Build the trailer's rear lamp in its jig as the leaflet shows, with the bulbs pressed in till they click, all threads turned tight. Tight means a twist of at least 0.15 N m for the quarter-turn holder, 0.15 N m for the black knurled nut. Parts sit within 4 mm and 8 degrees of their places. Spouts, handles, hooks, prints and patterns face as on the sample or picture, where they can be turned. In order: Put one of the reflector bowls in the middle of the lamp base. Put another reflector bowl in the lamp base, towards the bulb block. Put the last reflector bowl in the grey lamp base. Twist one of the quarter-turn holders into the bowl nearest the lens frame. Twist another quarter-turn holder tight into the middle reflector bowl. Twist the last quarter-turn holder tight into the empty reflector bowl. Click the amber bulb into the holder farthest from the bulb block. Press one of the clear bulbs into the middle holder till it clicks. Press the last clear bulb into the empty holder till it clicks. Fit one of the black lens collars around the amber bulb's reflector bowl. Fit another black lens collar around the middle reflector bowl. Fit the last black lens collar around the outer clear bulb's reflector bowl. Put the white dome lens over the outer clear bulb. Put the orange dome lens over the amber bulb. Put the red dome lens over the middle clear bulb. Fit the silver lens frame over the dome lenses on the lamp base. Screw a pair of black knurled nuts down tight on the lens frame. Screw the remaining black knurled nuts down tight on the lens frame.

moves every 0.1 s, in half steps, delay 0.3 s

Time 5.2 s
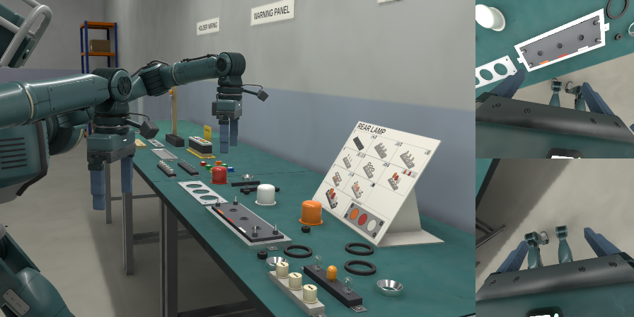C511 R442563467501600500481500402110e403519404 L496553557500600500482500402110e439510604

hold
R500494500 L500494500
R500480500e500482500 L500480500e500482500
R500466500e500464500 L500464500e500464500
R500458500e500456500 L500458500e500456500
R500464500e500462500 L500466500e501462502
R500478500e500476500 L500478500e501476502
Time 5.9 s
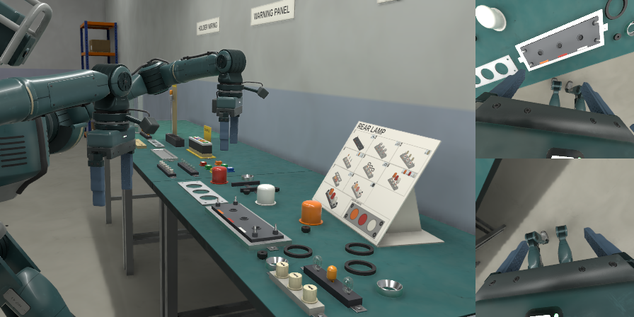C511 R442560467501600500481500402110e403518404 L496550557499600500482500402110e439508604

hold
hold
hold
hold
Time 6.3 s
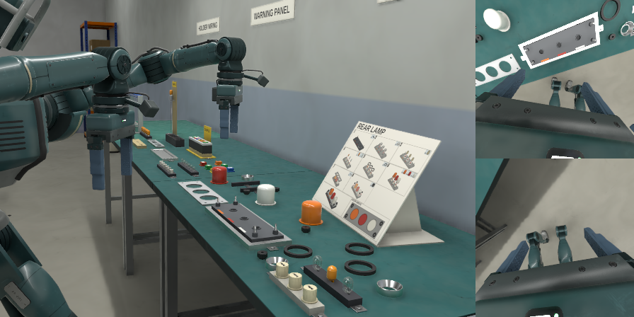C511 R442554467501600500481500402110e403510404 L496544557500600500482500402110e439501604

B501500501
L500500500 B506500507
B516501519
B528502534
B539504547
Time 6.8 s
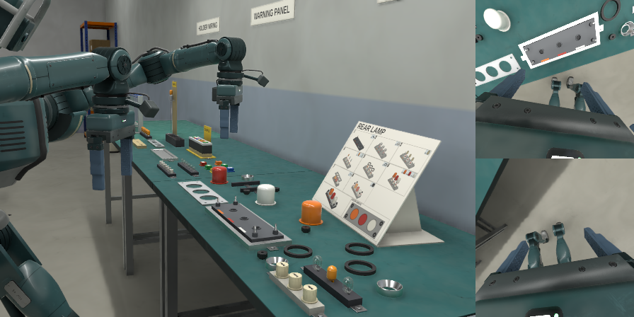C511 R442554467501600500482500402110e403510404 L496544557500600500482500402110e439501604

B549505559
B555506566
B559507572
B562507575
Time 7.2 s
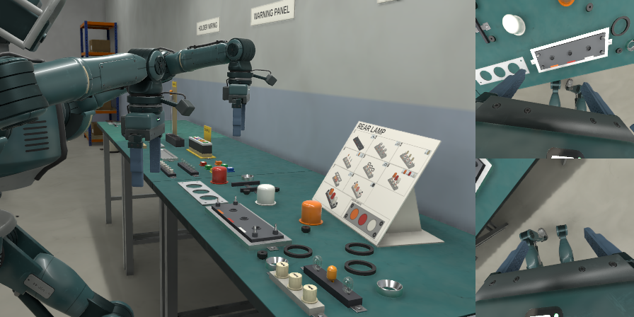C511 R457554474501600500490500400110e424510408 L502544568500600500491500400110e442501611

B562507575
B560507573
B555507568
B548505559
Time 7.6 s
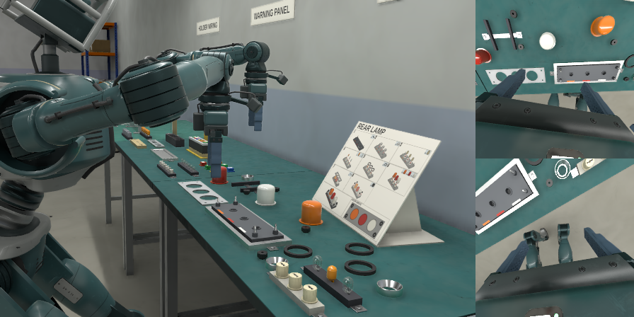C511 R493554500501600500514500401110e470510425 L515544602500600500515500401110e446501627

B539504547
B529502535
B517501521
hold
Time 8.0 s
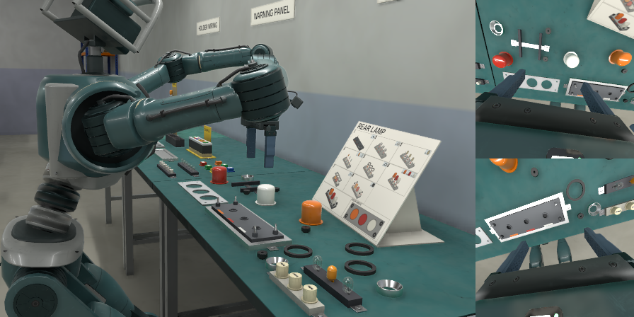C511 R516554526501600500532500405110e510510449 L519544631499600500533500406110e446501642

hold
hold
hold
hold
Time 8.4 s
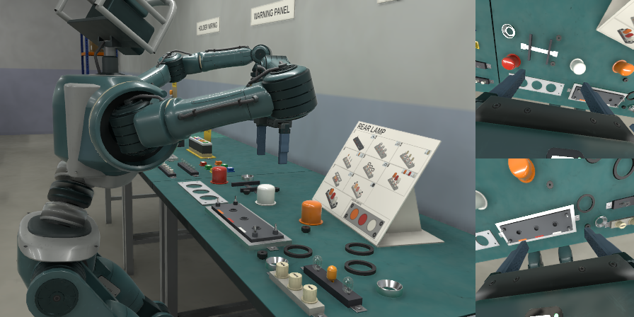C511 R522554534501600500538500407110e523510460 L519544639499600500538500408110e446501648

hold
hold
hold
L504504502502498499500
L507510505503498497500
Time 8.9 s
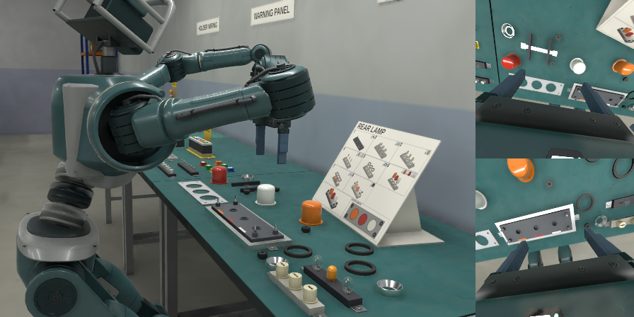C511 R522554534501600500537500407110e523510460 L519544638499600500538500408110e446501648

L511518507505496496500
L516522510507494492500e501520507
L520528512510492490500e505526509
L524532514510492487500e503528510
L528534516510490484500e499528511
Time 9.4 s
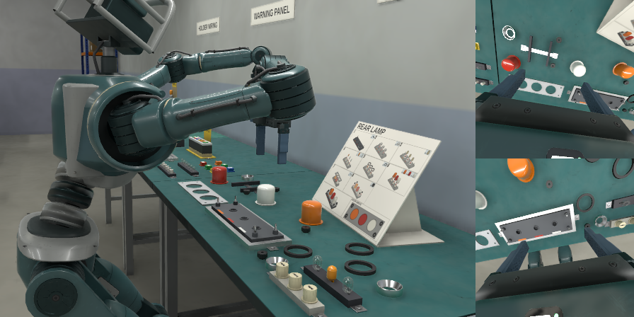C511 R522554534501600500537500407110e523510460 L520546639501600502540501408110e446501648

L532538518512490480500e502534512
L536538520512490477500e500538513
L540538521513490474500e502540512
L545534520513490472500e500540510
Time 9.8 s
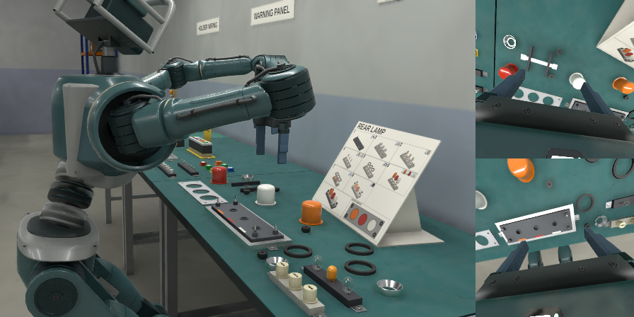C511 R522554534501600500537500407110e523510460 L525552642510599510546504411110e446507650

L550530521514492466500e494546512
L554520523514496460500e494546512
L558508525517502458500e487544513
L564492525522508454500e492536509
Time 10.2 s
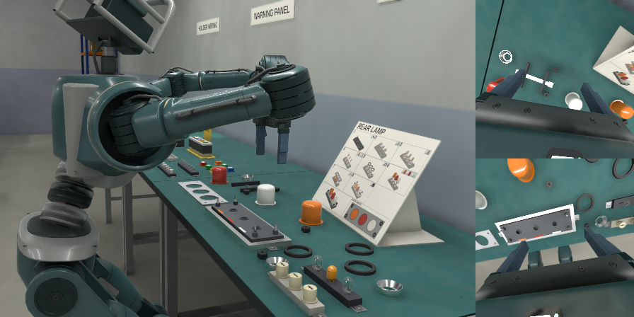C511 R522554534501600500537500407110e523510460 L533560647526594521553504415110e446515652

L570472526528518452500e489532509
L573452526538528451500e491532508
L574432525552538453500e492526506
L572412519567546456500e494516505
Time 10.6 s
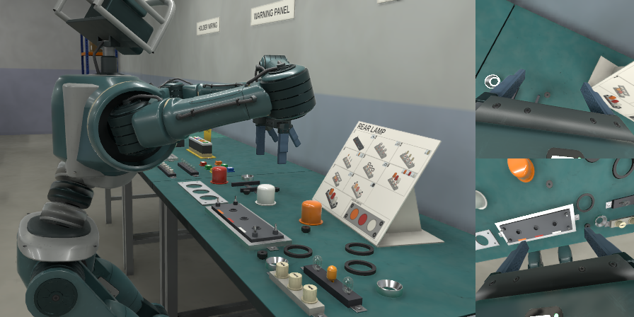C511 R522554534501600500537500407110e523510460 L546562652552579532553499415110e445524655

L566398511582552462500e494508505
L554398497596554469500
L544402485607554473500
L533416471613552478500
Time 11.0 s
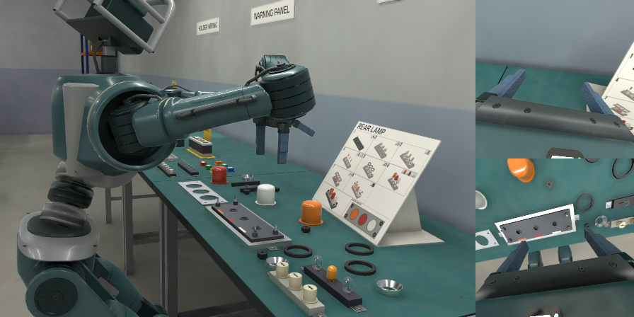C511 R522554534501600500537500407110e523510460 L561549657583543536531518407110e443529656

L521434460619548482500
L511456450621546485500
L501482448624546488500
L492508452622546492500
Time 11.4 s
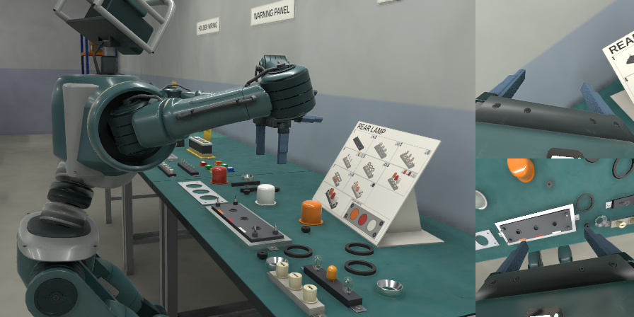C511 R522554534501600500537500407110e523510460 L571529655598506517506577437110e443528656

L485534459620546496500
L475554469620546499500e497488500
L468572482614548501500
L459582500607548506500
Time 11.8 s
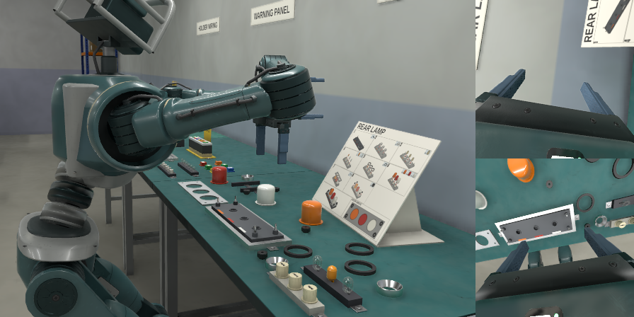C511 R522554534501600500537500407110e523510460 L573524646599498487504599510110e443527656

L451592516601548511500
L445592534595548516500
L438590547586548521500e503492497
L431584558578548524500e502496499
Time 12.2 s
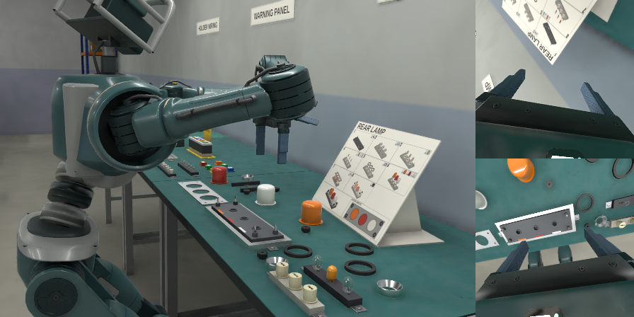C511 R522554534501600500537500407110e523510460 L566539641587528460522552583110e443525656

L426574565569546529500e503494497
L423562570561542531500e504494499
L421554574555540533500e502496499
L422542573548536534500
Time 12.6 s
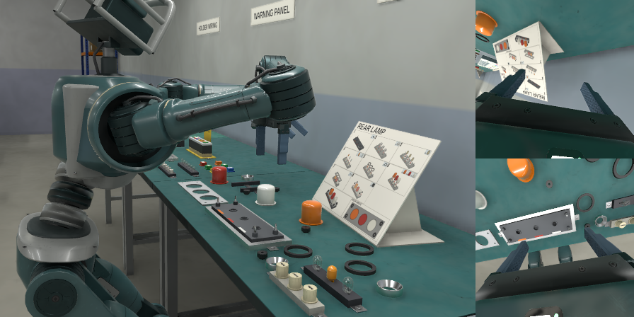C511 R522554534501600500537500407110e523510460 L553558650565566463550499587110e443523656

L423532567540532534500
L429520562532528533500
L434512555527524530500e502498499
L439506549521520526500e501502502
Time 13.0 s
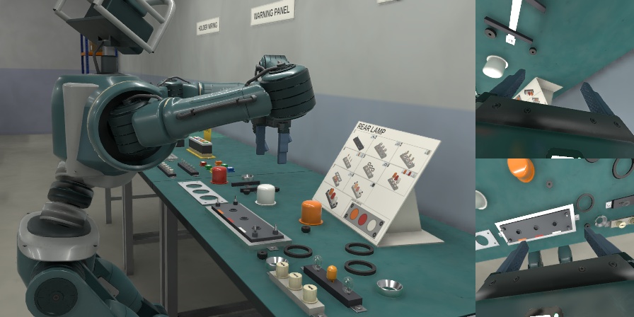C511 R522554534501600500537500407110e523510460 L536569665537590479575484564110e443522655

L449504539516516523500
L458500534512512521500
L468498524511510517500
L478498515506506511500
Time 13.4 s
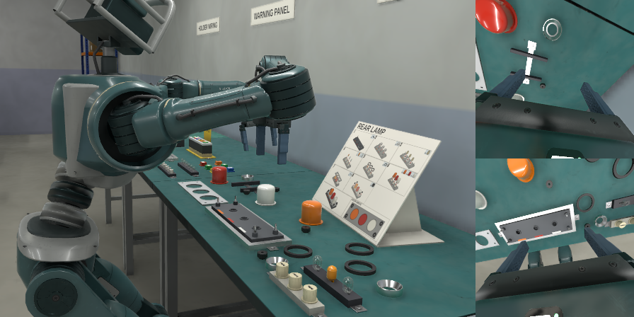C511 R522554534501600500537500407110e523510460 L521572676514599493588491546110e443521655

L488498510502502506500
L495500504
L500500500501500502500
hold
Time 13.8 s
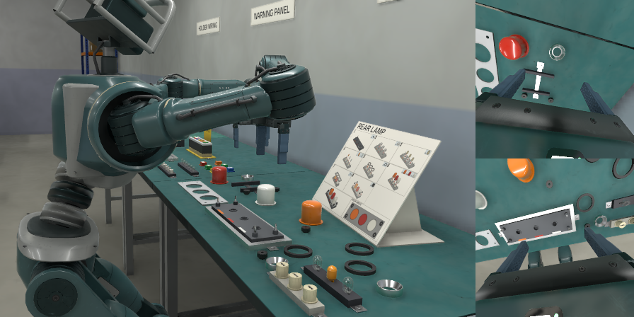C511 R522554534501600500537500407110e523510460 L514572682501600500592499539110e443520655

hold
R513506482500514500460 L499522511500496500460
R529512459500530500460 L498546522500490500460
R547520434500538500460 L497572528500486500460
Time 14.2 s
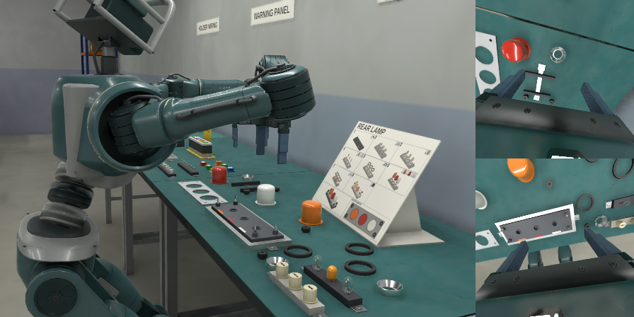C511 R522554534501600500537500407110e523510460 L513572682499600501592500538110e443520655

R560524418500540500464 L498586530499486498467
R568530406500544500500 L498584522500486500500
R572532401499546498500e464522426 L498572514502486499500
R571534400499548498500 L501554507502490499500
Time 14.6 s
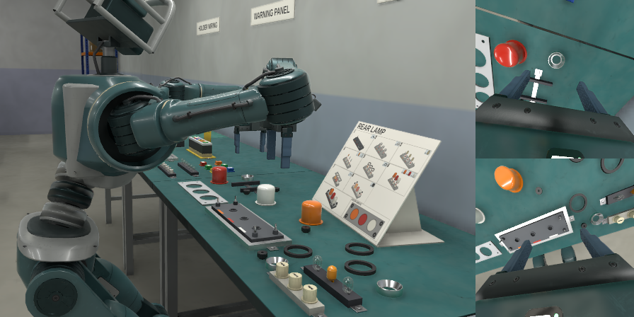C511 R527556526501600500521500402091e521512452 L513580686499600500590500544087e445524655

R569534401500550500500 L500538503500492500500
R570538402500550500500 L500520500500496500500
R570540402499550498500
R569542404499550498500
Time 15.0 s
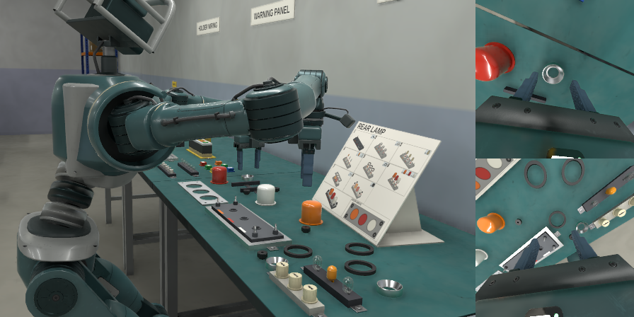C511 R542562506501600500488500401064e514518437 L512596690500600501585500552063e447531654

R567546405499550498500 L500500500
R567552408499550498500
R565558409499548498500e496508495
R558562420500546500500
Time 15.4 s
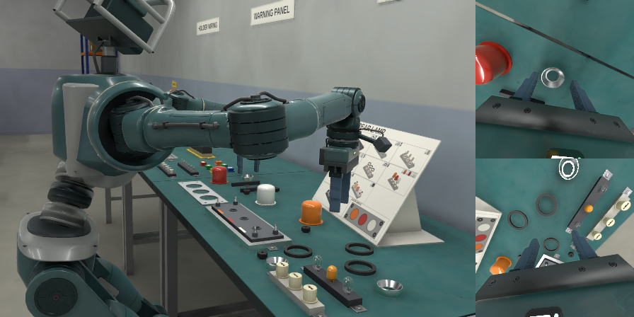C511 R557571486501600500452500412064e509523429 L512598690500600501584500554063e447532654

R550562431500546500500
R535562451499542498500
R523558468499538498500
R512546486500530497500
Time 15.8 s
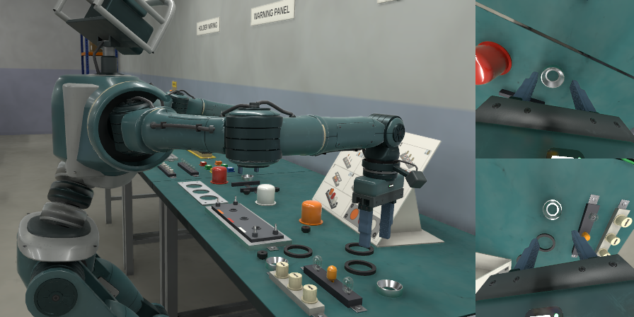C511 R571583467501600500424500434064e507526427 L512598690500600501584500553063e447532654

R506536495502522499500
R503518500500512500500
hold
R498500501
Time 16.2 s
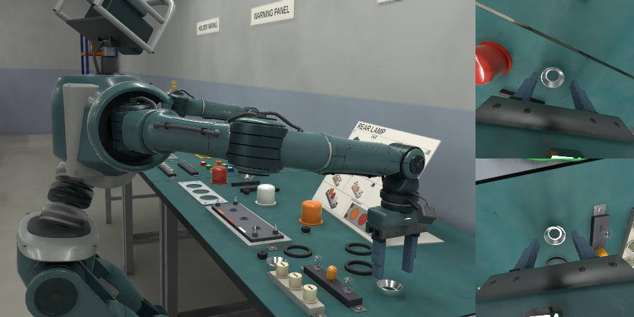C511 R577595459501600500409500458064e509529429 L512598690500600501584500553063e447532654

hold
R498502501 L502502499
R498510507 L499512496
R494520512 L497522493
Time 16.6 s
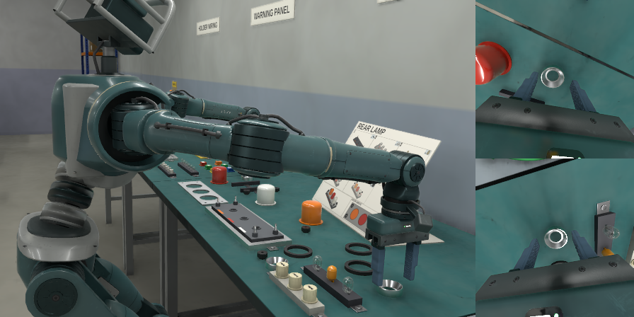C511 R577597459501600500407500463064e509530429 L512598690500600501584500553063e447532654

R496524511 L496528495
R498524504500500500482 L499526498500500500483
R500518500 L500516500
L500506500
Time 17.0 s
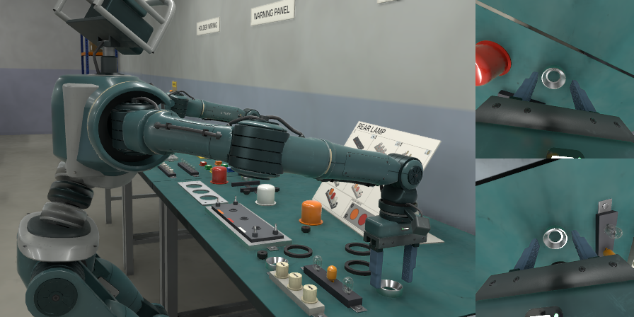C511 R576599460501600500407500463064e509531429 L512601689500600501585500553063e446533654

hold
R500496500 L500500500500500500497
R498478501
R495454507
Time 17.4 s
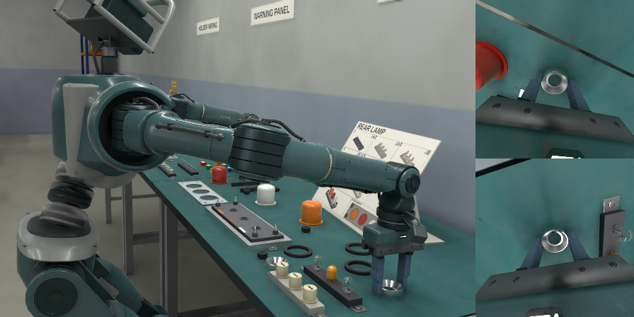C511 R576603461501600500407500463048e510532430 L512604689499600501584500553049e447535654

R483438524
R470436542
R453450566
R437468584
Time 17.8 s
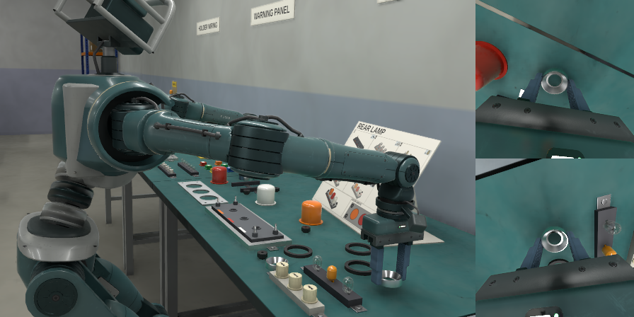C511 R575597462501600500407500463048e509530429 L512604689499600501584500554048e447535654

R430486595e504492505
R428496599e509488511
R427502600
R427500600
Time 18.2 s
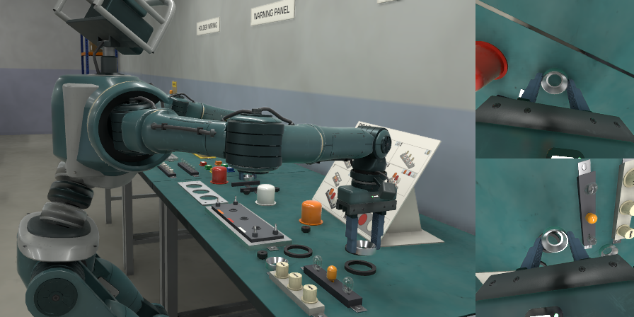C511 R564587477501600499407501463048e508528427 L512604689499600501584500553048e447535654

R427500600
R427502600
R427502600503500500500
R428500599
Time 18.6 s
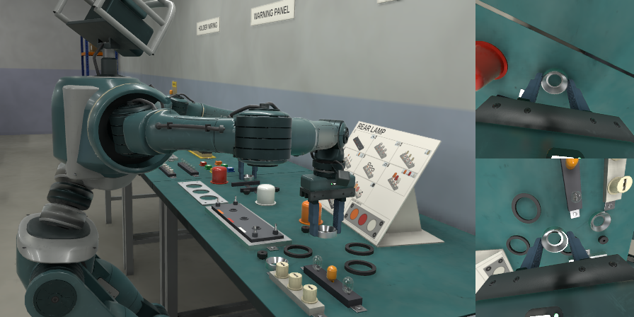C511 R548587498501600499407501463048e511526432 L512604689500600501585500553048e447535654

R427500597
R427500600e541490585
R427500600e538490598
R428502596e531494596
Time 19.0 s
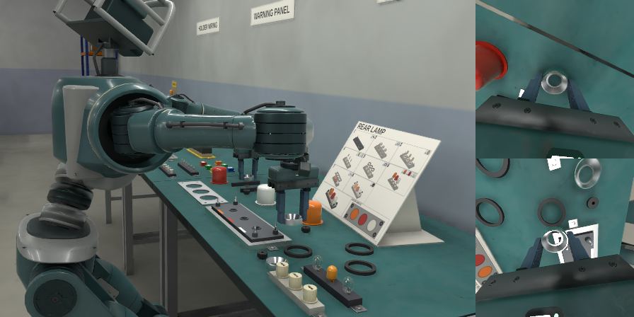C511 R533587518502600500407501463048e519526443 L512604689500600501584500553048e447535654

R433506590501500502500e524500596
R442510580
R453520563
R467530545
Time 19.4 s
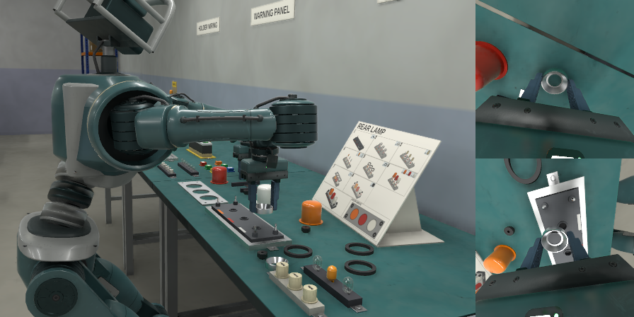C511 R517588539502600500407501463048e526524463 L511604689499600501584500554048e447535654

R480532526
R492530512
hold
R500506500
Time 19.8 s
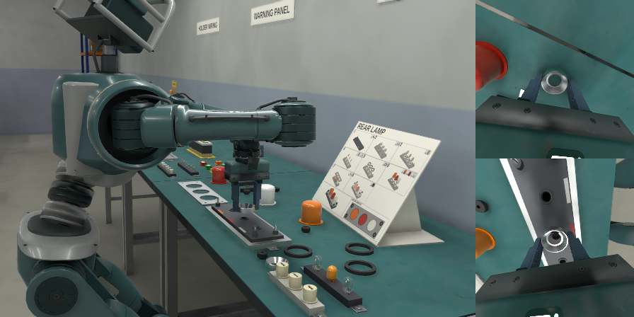C511 R508593551501600500407501463048e528526479 L512604689499600501584500553048e447534653

hold
hold
R500504500
R501508502497500500500
R501512502
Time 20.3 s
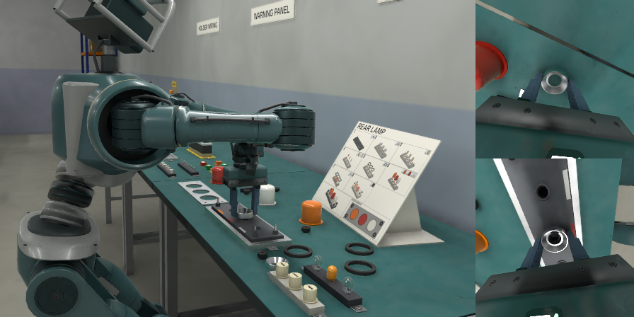C511 R507596552501600500407501463048e529528481 L512604689500600501584500553048e447534653

R500512500
hold
R500502500
hold
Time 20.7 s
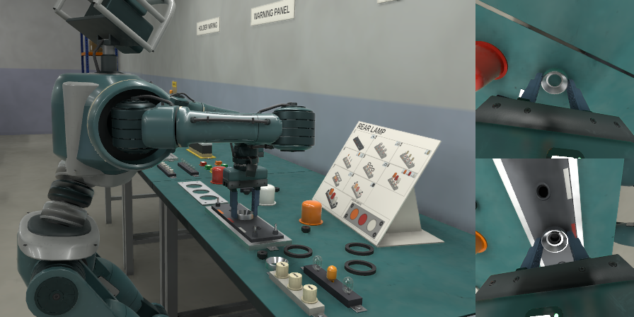C511 R507597552501600499407501463048e529529482 L512604689500600501584500553048e447534654

hold
R500502500500500500512
hold
hold
hold
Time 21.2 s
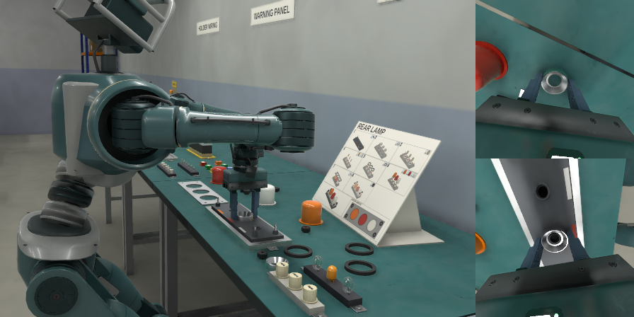C511 R507598552501600499407501463048e528529482 L511604689500600501584500553048e447534654

R500488500
R500466497
R505454481500500500504
R510458456
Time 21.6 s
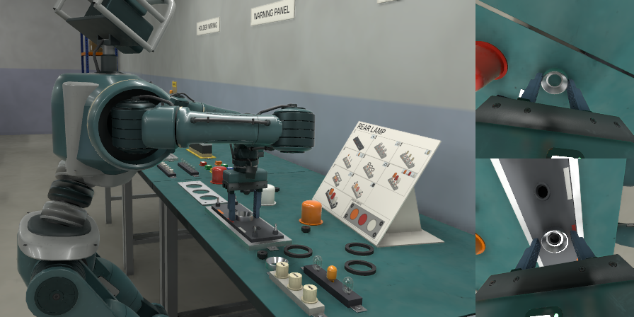C511 R507598552501600499407501463060e529530482 L512604689499600501584500553048e447534654

R519472425
R527484396
R527494381
R529498374500500500500e452498361
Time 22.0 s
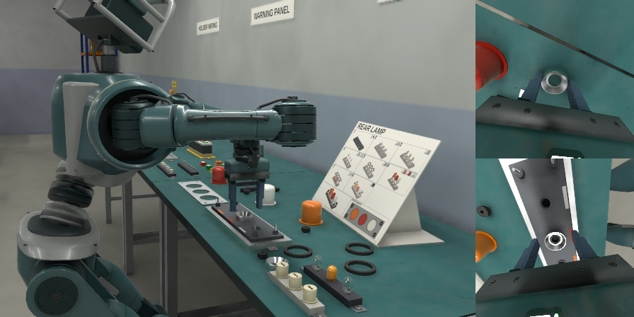C511 R509590545501600499407501463064e528526477 L512604689500600501584500553048e447534654

R531500372e438498365
R531500375500500500500
R529502377
R527506383
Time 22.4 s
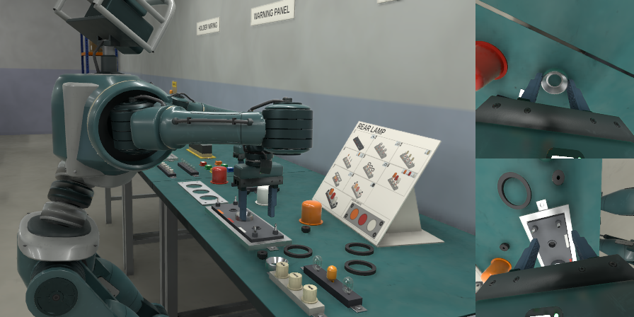C511 R515588520501600500407501463064e522525450 L512604689500600501584500553048e447535654

R523514402
R520526422
R514534447
R507534474
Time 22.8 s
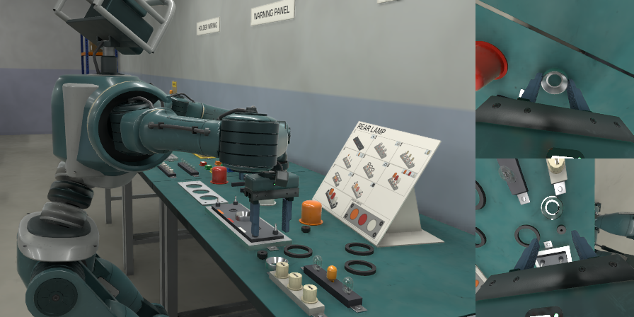C511 R521589496501600500407501463064e505527425 L512604689500600501584500553048e447535654

R501526492
hold
hold
R501500502
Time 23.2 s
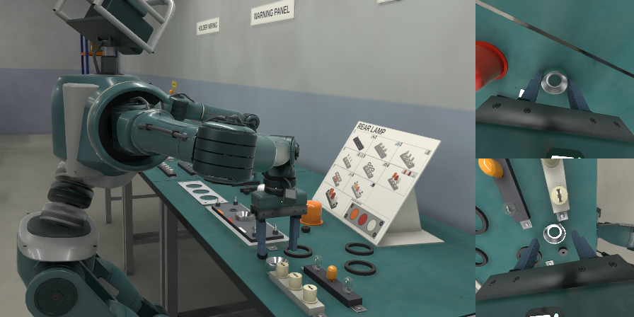C511 R524596486501600500407501463064e496530417 L512604689500600501584500553048e447535654

hold
R501508502
R501520502
R501528502
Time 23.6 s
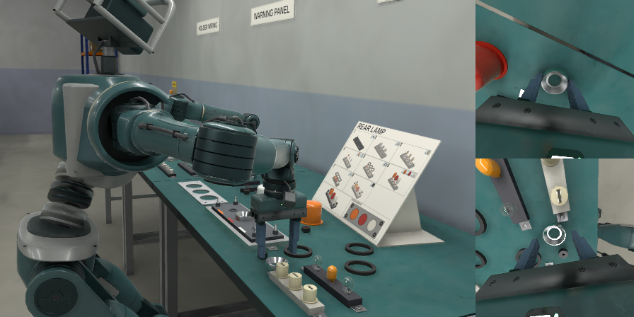C511 R524596486501600500407501463064e497530418 L512604689500600501584500553048e447535654

R500530500
R500524500500500500482
hold
R500502500
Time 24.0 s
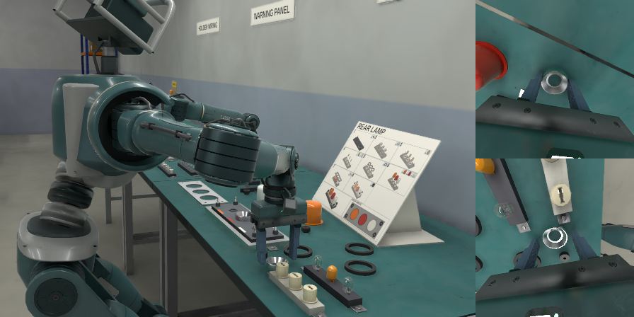C511 R524601487501600500407501463064e497531418 L512604689500600501584500553048e447535654

hold
hold
hold
R500486500500500500497
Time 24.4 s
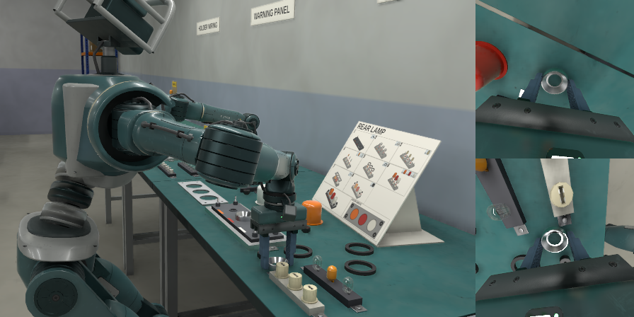C511 R524603487501600500407501463048e498531419 L512604689500600501584500553048e447535654

R498464501
R497446513
R494436528
R490440557e542474536
R485458587
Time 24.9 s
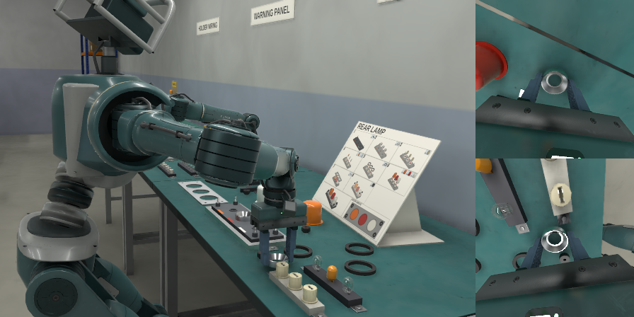C511 R524600487501600500407501463048e497531418 L512604689500600501584500553048e447535654

R481476608500500500500
R478492620
R478502620
R478508610
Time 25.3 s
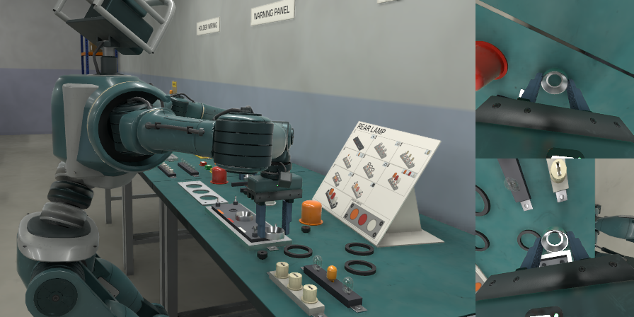C511 R522588498501600499407501463048e505526425 L512604689500600501585500553048e447535654

R482516592e545498597
R486528573
R494534546
R496536521
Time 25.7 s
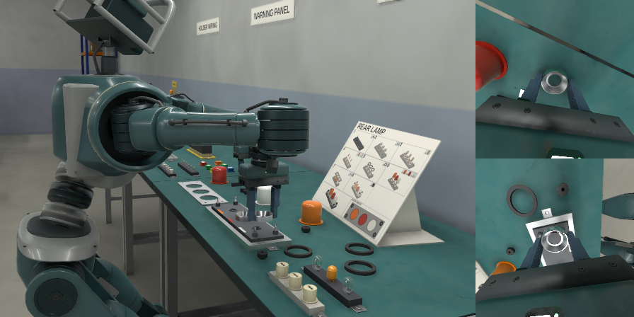C511 R517587522501600499407501463048e521525448 L512604689500600501584500553048e447535654

R498524507
R500512500
hold
hold
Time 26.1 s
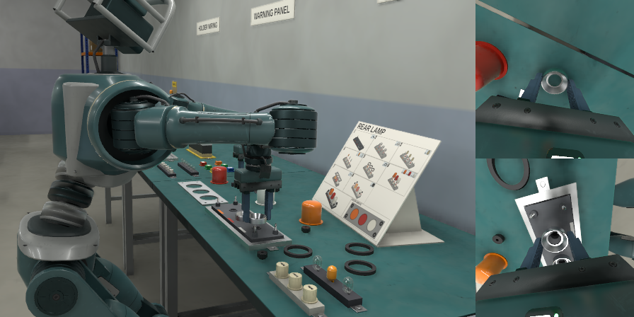C511 R515594533501600499407501463048e526527461 L512604689499600501584500554048e447535654

hold
R500504500
R501510502
R501514502
